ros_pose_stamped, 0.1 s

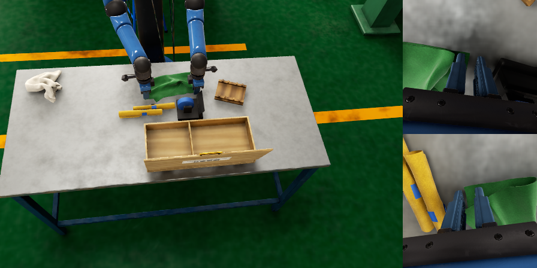R 531 -81 894, 0 1 -100, -100 -5 0, 18. L 529 173 885, 0 0 -100, 100 5 0, 17. Base. Camera 1534 -88 2312, -46 15 -88, 18 98 8
right_pose: {position: {x: 0.5310, y: -0.0815, z: 0.8936}, orientation: {x: -0.725, y: 0.689, z: 0.002, w: 0.002}}
right_gripper: {position: 0.0183}
left_pose: {position: {x: 0.5294, y: 0.1728, z: 0.8851}, orientation: {x: -0.689, y: -0.725, z: 0.000, w: 0.000}}
left_gripper: {position: 0.0175}
base: {forward: 0.0000, left: 0.0000, turn_left: 0.000}

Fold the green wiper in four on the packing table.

right_pose: {position: {x: 0.5306, y: -0.0822, z: 0.8883}, orientation: {x: -0.724, y: 0.690, z: 0.001, w: 0.002}}
left_pose: {position: {x: 0.5283, y: 0.1726, z: 0.8797}, orientation: {x: -0.689, y: -0.725, z: 0.001, w: 0.003}}
base: {forward: 0.0001, left: 0.0001, turn_left: 0.000}
